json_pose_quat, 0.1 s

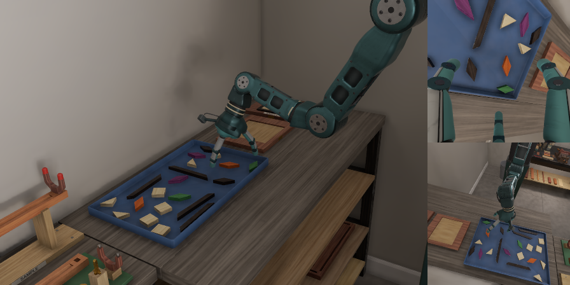R 574 -42 113, 29 -28 -92, -13 -96 26, 148, tips 0 -84 153, 73 42 153, -73 42 153. Base. Camera -191 1090 791, 53 -73 -43, -82 -57 -5
{"arm": {"position": [0.574, -0.042, 0.113], "rotation": [0.138, 0.978, -0.043, 0.152], "gripper": 0.148, "thumb": [0.000, -0.084, 0.153], "index": [0.073, 0.042, 0.153], "middle": [-0.073, 0.042, 0.153]}, "base": [0.000, 0.000, 0.000]}

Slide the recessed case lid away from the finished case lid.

{"arm": {"position": [0.532, -0.002, 0.091], "rotation": [0.058, 0.980, -0.167, 0.087]}, "base": [0.000, 0.000, 0.001]}
